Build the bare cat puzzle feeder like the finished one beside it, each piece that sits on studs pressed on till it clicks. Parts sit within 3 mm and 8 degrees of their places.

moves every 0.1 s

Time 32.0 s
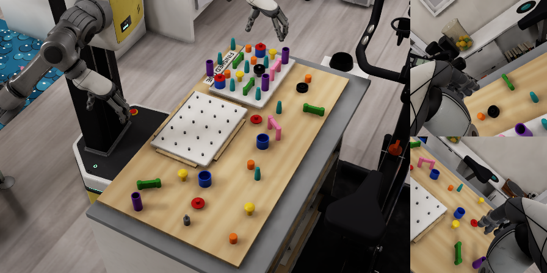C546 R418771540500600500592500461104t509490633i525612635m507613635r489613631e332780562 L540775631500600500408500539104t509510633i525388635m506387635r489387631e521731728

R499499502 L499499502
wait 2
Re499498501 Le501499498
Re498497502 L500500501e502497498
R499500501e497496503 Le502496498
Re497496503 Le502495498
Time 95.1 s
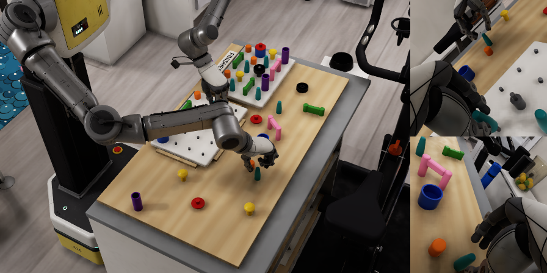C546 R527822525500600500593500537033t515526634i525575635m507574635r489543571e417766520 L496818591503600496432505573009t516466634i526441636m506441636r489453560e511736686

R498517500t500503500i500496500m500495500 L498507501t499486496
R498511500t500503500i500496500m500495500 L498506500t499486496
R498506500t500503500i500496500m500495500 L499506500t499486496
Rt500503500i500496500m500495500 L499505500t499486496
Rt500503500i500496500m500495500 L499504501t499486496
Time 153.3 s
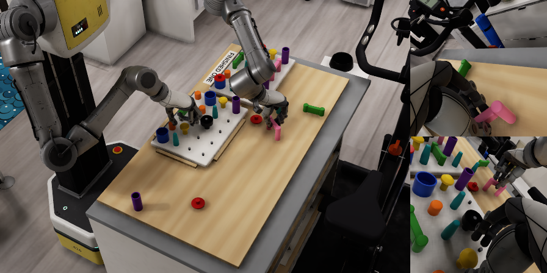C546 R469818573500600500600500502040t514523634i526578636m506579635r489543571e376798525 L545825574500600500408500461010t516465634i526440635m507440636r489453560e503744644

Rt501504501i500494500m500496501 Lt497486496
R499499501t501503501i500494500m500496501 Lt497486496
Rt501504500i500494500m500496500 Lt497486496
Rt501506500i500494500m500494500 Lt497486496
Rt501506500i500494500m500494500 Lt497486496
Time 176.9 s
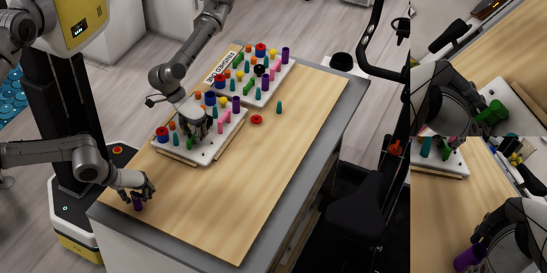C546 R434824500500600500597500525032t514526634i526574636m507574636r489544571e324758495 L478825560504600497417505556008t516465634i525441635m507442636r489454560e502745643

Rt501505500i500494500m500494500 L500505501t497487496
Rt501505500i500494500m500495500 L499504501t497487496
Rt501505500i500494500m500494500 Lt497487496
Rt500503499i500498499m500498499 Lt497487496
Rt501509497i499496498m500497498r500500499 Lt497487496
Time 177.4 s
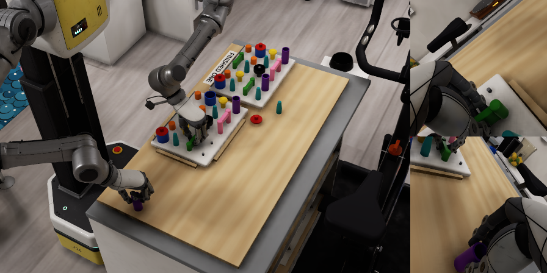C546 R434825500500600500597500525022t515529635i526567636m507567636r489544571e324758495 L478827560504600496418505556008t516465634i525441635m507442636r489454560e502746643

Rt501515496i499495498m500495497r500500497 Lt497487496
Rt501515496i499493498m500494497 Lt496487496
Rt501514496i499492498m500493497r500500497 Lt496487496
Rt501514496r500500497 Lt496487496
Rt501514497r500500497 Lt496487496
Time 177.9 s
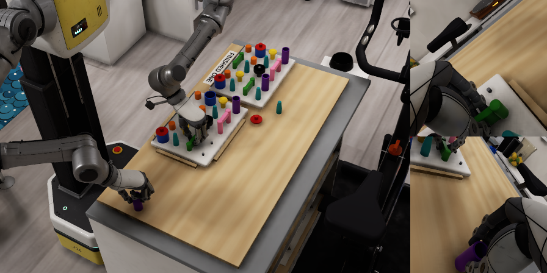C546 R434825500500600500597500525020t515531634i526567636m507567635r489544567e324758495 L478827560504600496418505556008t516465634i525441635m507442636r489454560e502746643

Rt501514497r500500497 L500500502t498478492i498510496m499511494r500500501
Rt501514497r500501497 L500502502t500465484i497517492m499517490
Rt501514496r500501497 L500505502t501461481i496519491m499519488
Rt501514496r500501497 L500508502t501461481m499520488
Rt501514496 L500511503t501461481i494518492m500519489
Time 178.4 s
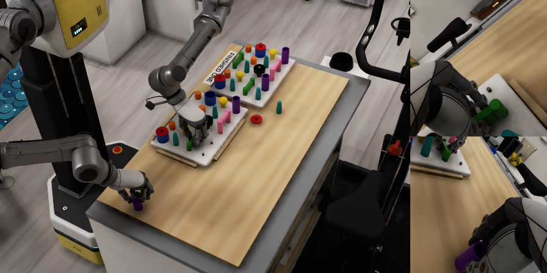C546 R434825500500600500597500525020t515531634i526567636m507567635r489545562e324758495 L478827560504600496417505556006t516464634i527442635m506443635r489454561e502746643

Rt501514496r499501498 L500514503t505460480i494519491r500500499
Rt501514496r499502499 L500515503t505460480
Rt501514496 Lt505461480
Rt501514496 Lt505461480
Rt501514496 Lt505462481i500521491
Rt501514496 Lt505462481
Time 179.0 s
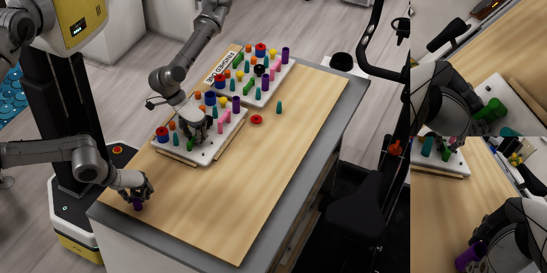C546 R434825500500600500597500525020t515531634i526567636m507567635r488547560e324758495 L477828560504600496418506557005t517462633i521441635m507442634r489454560e502747643

R502495502t501514496 L500510502t502477492i501513495m499511495
R504487504t501514496 L500503501t500498500i500501500m500501500
R510480511t501514496 L500499500t500501500i499499500m500499500
R518477521500499500500t501514496 Li499499500
R526479531t501514496 L500495502500500500500t500499499i499499499
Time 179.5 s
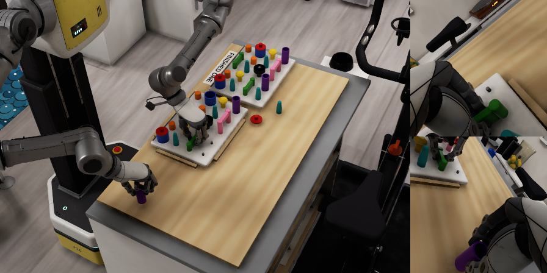C546 R439818504500600500597500525020t515531634i526567636m507567635r488547560e327758494 L478828559504600497418505556010t516466634i521440635m507441635r489454560e502746643

R531484537501499500500t501514496 L502486503t500499499i499498500m500499500
R534489541501499499500t501514496 L508477506t500502499i499495500m500496500
R535493542t501514496 L516472511t499506500i501491500m500489500r500502505
R536495542500499499500t501514496 L526472516500501501500t498509500i501488500m500486500
R536497542501498499500t501514496 L535477521t498510501i503487501m500487501r500501507
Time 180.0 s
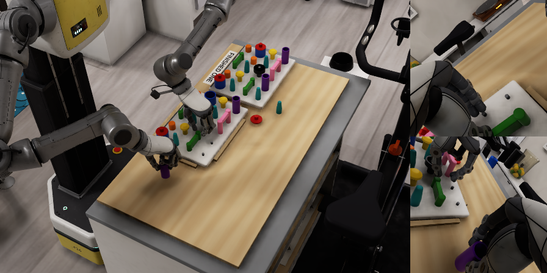C546 R457813524501600501596499526020t515531634i526567636m507567635r488547560e348770496 L484817563503600497418505557025t515472633i522431635m507430635r489456564e506737649

R535499541t501514496 L541482525t499506501r500501506
R535499541t501514496m499494498 L543487527501501501500t500501500i503496500m500496500r500501505e510485539
R535499542500499499500t501514496 L544491527r500501503
R535499542501499498500t501514496 L545495527501501501500t500499500r500500502
R534499540t501514496 L545497527
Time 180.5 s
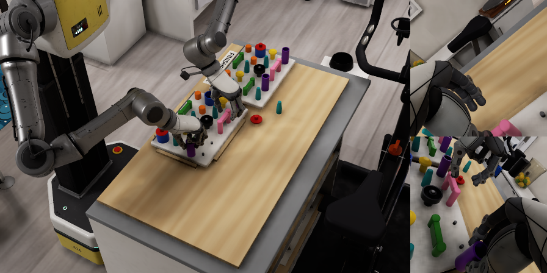C546 R477813545502600502596498529020t515531634i526567636m506567635r488547560e372780504 L508811575502600498419502558038t514476634i525422635m507422635r489457571e512729669

R532499538500499499500t501514496 L544499527500502500500
R528499534500499499500t501514496 L544500527500502500500
R522499526t501514496 L545501527501501501500
R513499516t501514496 L544501526
R505498507t501514496 L544502526500501500500
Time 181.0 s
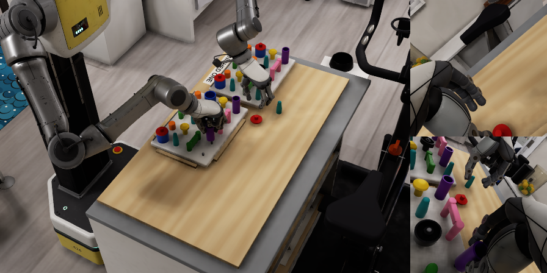C546 R491813559502600502595497530020t515531634i526567636m506567635r488547560e389783513 L532811589500600500420500560038t514477634i525422635m507422635r489456571e513724684

Rt501514496 L542505525500501500500
R498499500t501514496 L539508523500501500500
Rt501514496 L531511519
Rt501514496 L521513513500500500500
Rt501514496 L510511506
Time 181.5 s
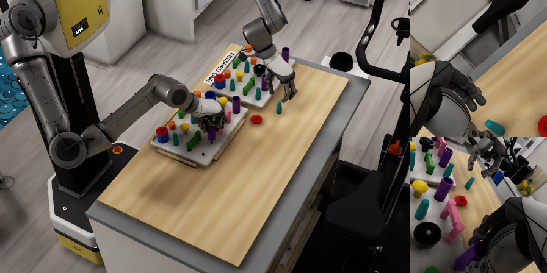C546 R492813560503600502596497529020t515531634i526567636m506567635r488547560e389784514 L551816599500600500421500562038t514477634i525422635m507422635r489456571e512726690

Rt501514496i498492497 L502506502
Rt501514496
Rt501514496
Rt501514497
Rt501514496
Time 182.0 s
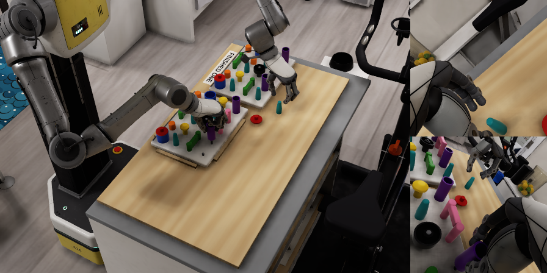C546 R492813560503600503595496529020t515531634i525567635m506567635r488547560e389784514 L552818599500600500421500561038t514477634i525422635m507422635r489456571e512727690

Rt501514496
R498500499t501514496 L498499499
Rt500514496 L498498499
R498499499t500514496 L498498499
Rt500514496
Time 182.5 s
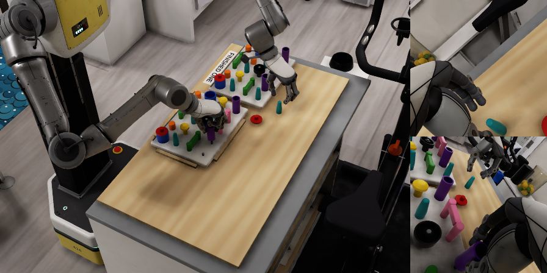C546 R491813559503600503595496529020t515531634i525567635m506567635r488547560e388784513 L552818599500600500421500561038t514477634i525422635m507422635r489456571e512727690

Rt500514496i499492498
R499500500t500514496 L499500500t500499500i501501500m500501500
R500504500t500514496 L498508500t501495500i501505500m500504500
R500508500t500514496 L498517500
R499510500t500514496 L498521500t501496500i500505500m500504500
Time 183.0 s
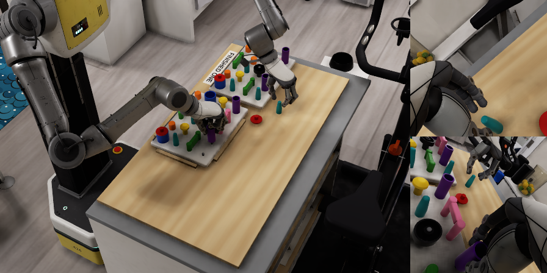C546 R492815559503600503595496529020t515531634i526567635m506567635r488547560e388784514 L552823599500600500421500562030t515472634i526427635m507426635r489456571e512730689

R499509500t500514496m501494498 L499519500t501496500i500505500m500504500
R499507500t500514496 L499513500i500505500m500504500
R499505500t500514496 L499506500t501496500i500505500m500504500
R499504500t500514496 L498502500t501497500i500505500m500504500
R499504500t500514496 Lt501497500i500505500m500504500
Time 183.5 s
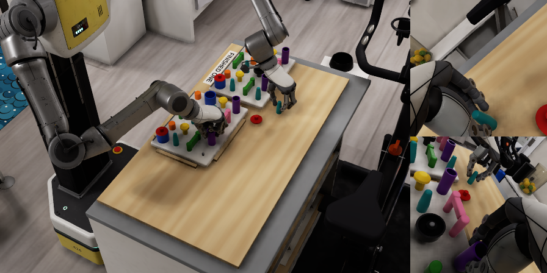C546 R492819559503600503595496529020t515531634i526567636m507568636r488547560e387786515 L552828599500600500421500562018t516467634i526434636m507432635r489456571e512734687

R498503500t500514496 Lt501496500i500505500m500505500
Rt500514496 Li500505500m500505500
Rt500514496 Lt501496500i500506500m500505500
Rt500514496 Lt500501500i499501499m500505500
Rt500513496 Lm500505500
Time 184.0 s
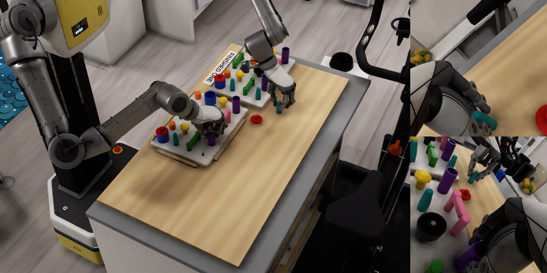C546 R492820559503600503595496529020t515532634i526567636m507568636r488547560e387786515 L552828599500600500421500562012t516467635i526439636m507438636r489456571e512734687

R499500500t500513496 Lt501494499i499504499m500501499
Rt500513496 Lt501487497i499507499m500501498r500500497
Rt500514496 Lt501488497
Rt500517496i498490497m499492497 Lt501488497m499504498r500500497
R499502500t502528490i497485494m499486494r500499501 Lt501489497i498507498r500500497
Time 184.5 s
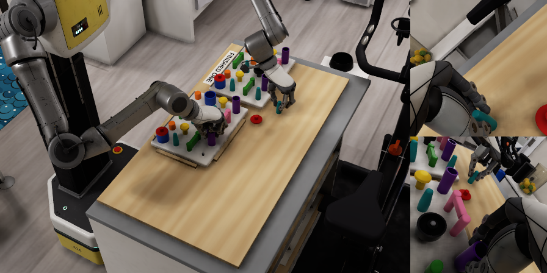C546 R492820559503600503595496529019t515532634i526567635m507567635r488547560e387786515 L552828599500600500421500562009t516464634i526439636m507438635r489456568e512734687

R499504499t503537484i496480492m499482491 Lt501489497i498508497r500500497
R498507499t503537484 Lt501489497m500503499r500500497
R498510499t504537484i497479492m498482492 Lt501488497r500499497
R497513499t503537484r500501499 Lt501488496r500499497
R497515498t503537484 Lt501488496i498508497r500499497
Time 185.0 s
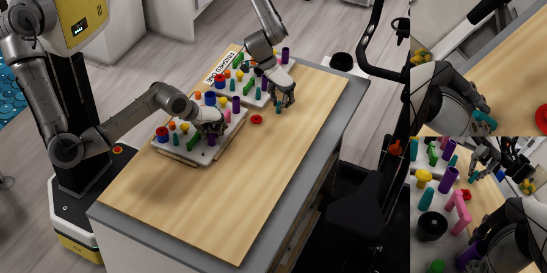C546 R491821560504600502595495530017t516533634i526567635m505567635r488547561e386787516 L552828599500600500421500562009t516464634i526439636m506439635r489455563e512734687

Rt504537483i496480492m500481491 Lt501488496i498509497
Rt504537484 Lt501488496r500499498
Rt504537484m500482492 Lt501487496
Rt504537484 Lt501487496i498509496r500499499
Rt503530488i498484495m500485494 L500499500t501487496i498510496m500504498r500499499
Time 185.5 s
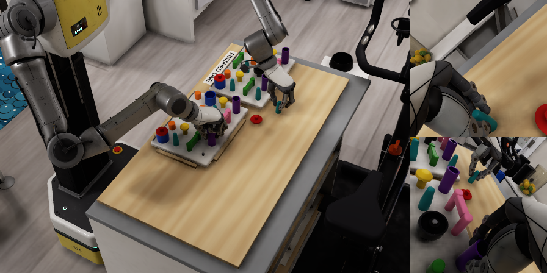C546 R492821560504600503595495530018t516533634i525567635m505566634r488547560e386787516 L552828599500600500421500561009t516464634i526440636m506439635r489454560e512734687

R498507498t501512497i499494498m501494498 L500492500t501487496
R499500499t500499500i500501500m501500500 L499483499t501486496
R499499499500500501500m500501500 L499471500t501486496
R499498499i499501500 L499461501t501486495i497510496
R499490500t500501500m500501500 L500455504t501486495
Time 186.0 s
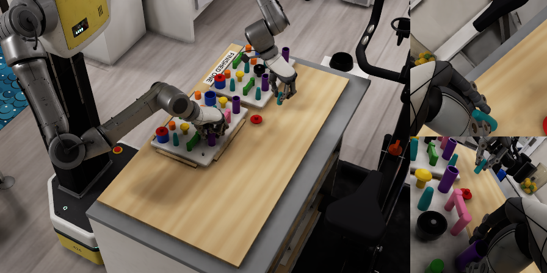C546 R492821559503600503595497530023t515530634i526569635m506568635r488547560e387786515 L552815599500600500421500562009t516464634i526440636m507439635r489453560e512727690

R500480502t500499500i500502500m500502500 L502455507500501500500t501486496
R505474506t499495500i500506500m500506500r500499503 L504463510t501486496
R512473511500499500500t499492500i500509500m500508501r500499505 L506473513500502500500t501486496
R521479518t499494499i500506500r500499506 L508485517500502500500t501486496m500503499
R529487524499498501500t500498500m501504500r500499506 L510494520500502500500t501486496
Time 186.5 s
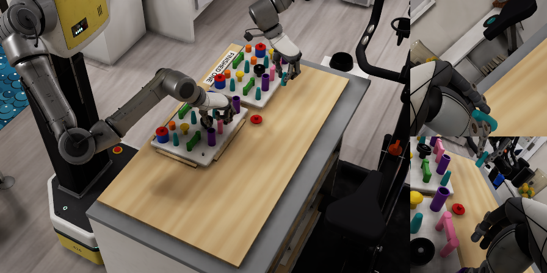C546 R499809565502600503595497531039t514522634i526578635m506576635r489546566e395782516 L556801606500600500423500564009t516464634i526440636m507439635r489453560e511718699

R534493530t500501500r501499505 L510498520500502500500t501486496i497511496
R537497532499498500500r501498504 L508499517500502500500t501486496
R539500533499497500500 L504499510t501486496
R539503533499497500500r500499502 L500499504t501486496
R536510530499498500500 Lt501486496
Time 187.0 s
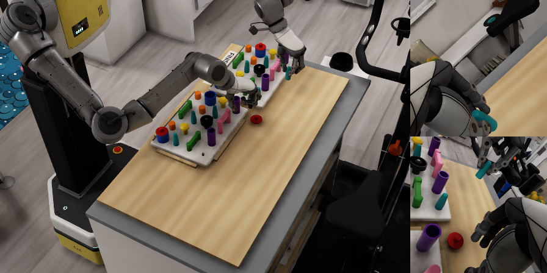C546 R520809581500600501594500535038t514523634i526578635m507578635r489543571e417776530 L560801612500600500424500565009t516464634i526440636m507439635r489453560e510718704

R533517527499498500500 Lt501486496
R526524522 Lt501486496
R518528516 Lt501486496
R509528509 Lt501486496
R503523503500499498500 Lt501486496
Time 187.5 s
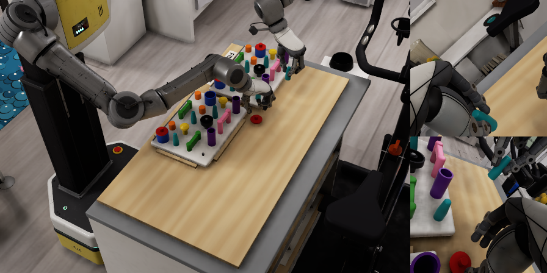C546 R531823589499600500593501537038t514524634i526578635m507578635r489543572e427775544 L560801612500600500424500565009t516464634i526440636m507439635r489453560e510718704

R499514499 Lt501486496
Lt501486496
R498500500 Lt501486496
Lt501486496
R498500500t500501500i500499500m500499500 Lt501486495i497512495
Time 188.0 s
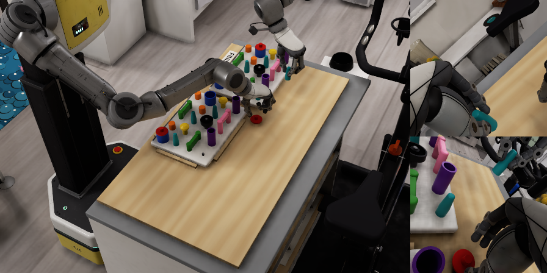C546 R531825589500600500593500538038t514524634i526578635m507578635r489543572e427777545 L560801612500600500424500565009t516464634i526440636m507439635r489453560e510718704

R498505500t501505500i500495500m500496500 Lt501486495
R499510500 Lt501486496m500503499
R499511501t501504500i500495500m500496500 Lt501486496
R499510500t501504500i500495500m500496500 Lt501486495
R498507499i500495500m500496500 Lt501486495m500502499
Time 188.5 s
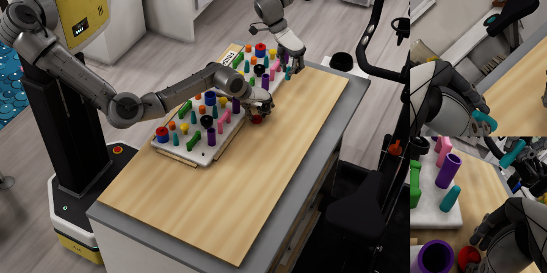C546 R531830590500600500593500538027t515529634i526571635m507572635r489543572e426779547 L560801612500600500424500565009t516464634i525440636m507439635r489453560e510718704

R498504499t501503500i500495500m500496500 Lt501486495
Rt501503500i500495500m500496500 Lt501486496
Rt501503500i500497500m500496500 Lt501486496
Rt501504500i500500499m500496500 Lt501486496
Rt501505500m500496500 Lt501486496
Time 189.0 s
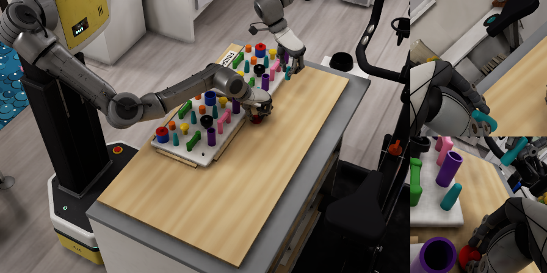C546 R531831590500600500593500538018t515532634i526568636m507565635r489543572e426779547 L560801612500600500424500565009t516465634i525440636m507439635r489453560e510718704

Rt501505500m500496500 Lt500486496
Rt501506500m500496500 Lt500486496
Rt501506500i499500500m500496500 Lt500486496
Rt500500499m500495500 Lt500486496
Rt500503499m500499500 Lt500486496
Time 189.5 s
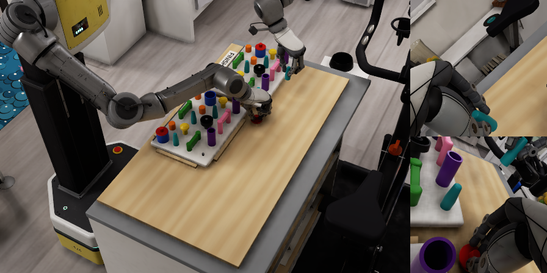C546 R531831590500600500593500538012t516536635i525568635m507560636r489543572e426779547 L560801612500600500424500565009t516465634i525440636m507439635r489453560e510718704

Rt501509497i500497499m499497498r500500498 Lt500486496
Rt502515496i500494499m499496497r500500497 Lt500486496
Rt501515496m499494497r500500497 Lt500486496
R499498500t500505499i500499500m500495498r500500497 Lt500486496
R498490500t499504499r500500497 Lt500486496m500501500
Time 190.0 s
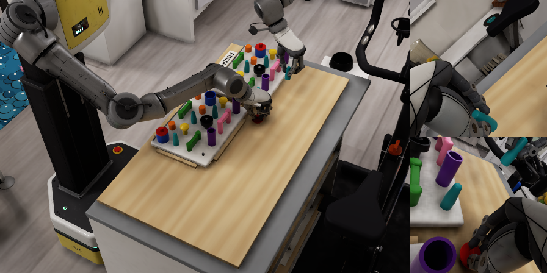C546 R531831590500600500593500538006t517541634i526565635m506561635r489543568e426779547 L560801612500600500424500565009t516465634i525440636m507439635r489453560e510718704

R497478500t499505498i499499499m500494497r500500497 Lt500486496
R493464502t500507498i499498499m500493497r500500497 Lt500486496
R488455505t500507498r500501497 Lt500486496
R480455510t500508498m500493497r500501497 Lt500486496
R471461513500499501500t500510497i500497500m499492497r500501497e498494486 Lt500486496
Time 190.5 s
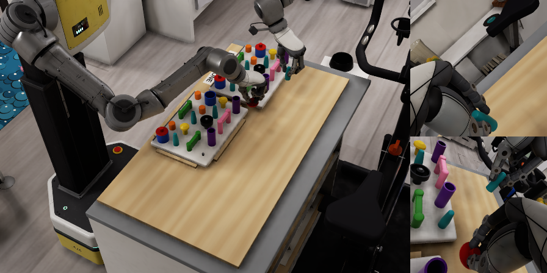C546 R526812593501600500593499538006t517540634i525564634m507561635r489544563e426776542 L560801612500600500424500565009t516464634i525440636m507439635r489453560e510718704

R461472518500498501500t500511496i500497499m499491496r500501498 Lt500486496
R454482520500498501500t500511496i500496499r500501498 Lt500486496
R450492523501497501500t500512496r500501499 Lt500486496
R449499524t499511496m500491496r500501499 Lt500486496
R451506523500498501500t499511496 Lt500486496
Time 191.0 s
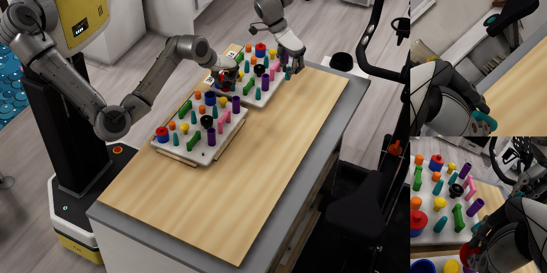C546 R502806605501600500591499541005t517541634i526564634m507560635r489546560e418782537 L560801612500600500424500565009t516464634i525440636m507439635r489453560e510718704

R457511520500498501500t499511496 Lt500486496
R469516514500498501500t499511496 Lt500486496
R482517508t499511496 Lt499486496
R492511504t499509497i499498499m500492496 Lt499486496
R496504501t498507498i499499500m500493497 Lt499486496
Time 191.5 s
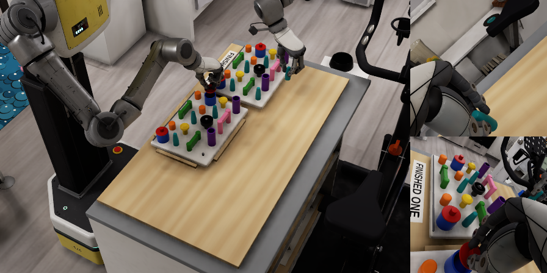C546 R491813610500600500590500543006t517540634i525563634m507560635r489546560e410790539 L560801612500600500424500565009t516464634i525440636m507439635r489453560e510718704

Rt498507498 Lt499486496
Rt498508498i500499500 Lt499486496
R499500500t498508498 Lt499486496
R498503499t498508498 Lt499486496
R498508498t498508498 Lt499486496
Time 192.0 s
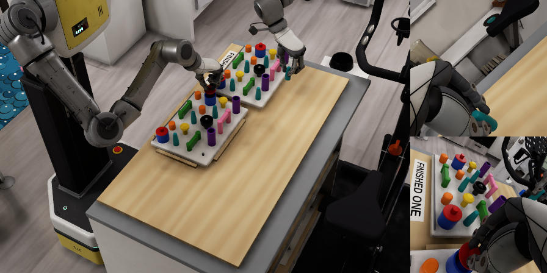C546 R491814610500600500590500543006t517540634i525564635m507560635r489546560e410790539 L560801612500600500424500565009t516464634i525440636m507439635r489453560e510718704

R498509498t498508498 Lt499486496
R498508499t498508497 Lt499486496
R499506500t498508497 Lt499486496
R499506500t498508497 Lt499486496
R499505500t498508498 Lt499486496
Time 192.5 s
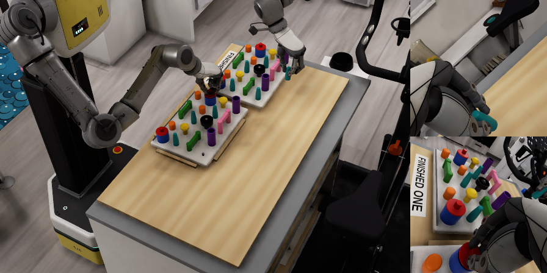C546 R491818610500600500590500543006t517540634i525564635m507561635r489546560e408792539 L560801612500600500424500565009t516464635i525440636m507439635r489453560e510718704

R498504499t498508498 Lt499486496
Rt498508498 Lt499486496
Rt498508497 Lt499486496
Rt498510497i499498499m499492496 Lt499486496
Rt498511496i499497498m499491495 Lt499486496
Rt498509497i500497499m499493496 Lt499486496
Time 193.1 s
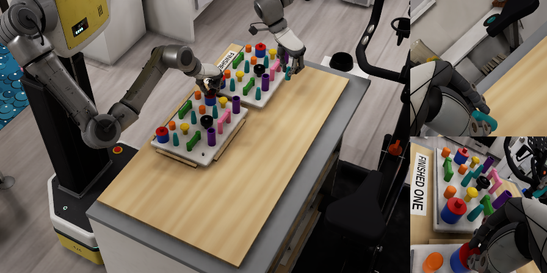C546 R491819610500600500590500543006t517540634i525564634m507560635r489546560e408792539 L560801612500600500424500565009t516464635i525440636m507439635r489453560e510718704

R499499500t499503499i500499500m500497499 Lt499486496
R499498500t500499500i500500501m501500500 Lt499486496
Ri500501500m500501500 Lt499486496
Rt500499500i500502500m500501500 Lt498486496
Rm500501500 Lt498486496
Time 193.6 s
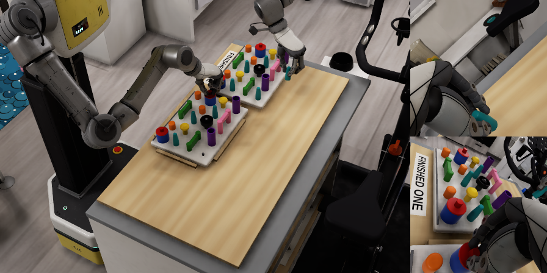C546 R491819610500600500590500543009t516538634i525565635m507562636r489546560e408792539 L560801612500600500424500565009t516464635i525440636m507439635r489453560e510718704

Rt500498500i500503500m500503500 Lt498486495
Rt499494500i500507501m500508500r500499503 Lt498486495
R498498499t498490500i500510501m500511500r500499506 Lt498486496
R498490498t498488500i500512501m500512500r500499506 Lt498487496
R498480497t498488500i500512500m500511500r500499506 Lt498487496
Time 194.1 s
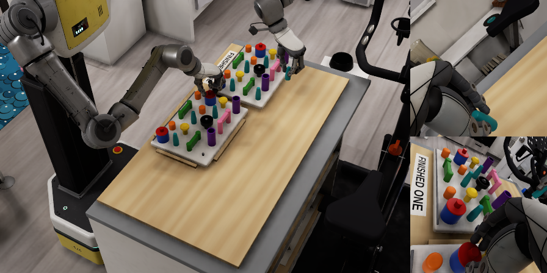C546 R491817610500600500590500543030t515529634i525576636m507573636r489545565e408791539 L560801612500600500424500565009t516464634i525440636m507439635r489453560e510718704

R495471490500502500500t498489500i500512500m500511500r500499505 Lt498486496i498511496
R492465481500503500500t498489500i500512500m500511500r500499504 L497498499t498486496
R488466471500505500500t499491500m499508500 L492496494t498486496
R486470462500507500500i500504500 L485494487t498487495
R483477456500508500500i500499500 L475494478500501500500t498487495
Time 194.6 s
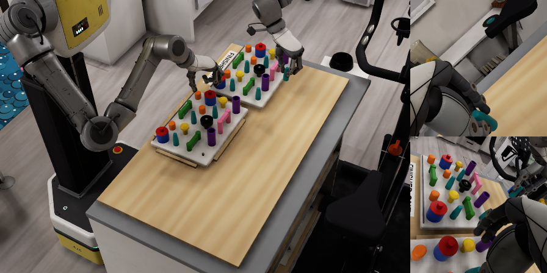C546 R487802598500600500593500536060t512514634i525591636m507588636r489544571e407787531 L557800610500600500424500565009t516464634i526440636m507439635r489453560e510717703

R482482452500509500500m500501500e480492470 L468494471t498487496
R481487451500510501500i500498500 L463496467499501500500t498487496
R481491450499510501500 L460497464499502500500t498487496
R481494451499511500500 L460497464t498487496
R482496451500511500500 L460497464499502500500t498487496e505499469
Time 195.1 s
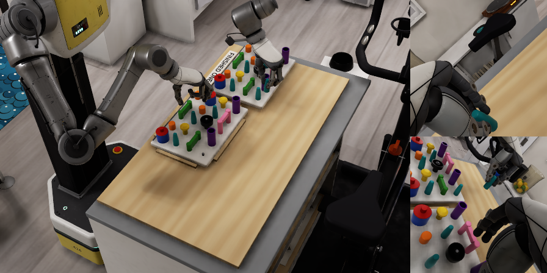C546 R477795573501600500598499519060t512513634i525589636m507589636r489544571e392785516 L538798593500600498426501567009t516464634i526440636m507439635r489453560e512717693

R481498450500511501500 L459499464499502500500t498487496e504503469
R481499449499511501500 L459499464499502499500t498487496e504505465
R481499450499511500500 L459500465t498487496e502508465
R482499451499512500500 L459500465499502500500t498487496e501508464
R482499451500511500500 L460501465499502500500t498487496
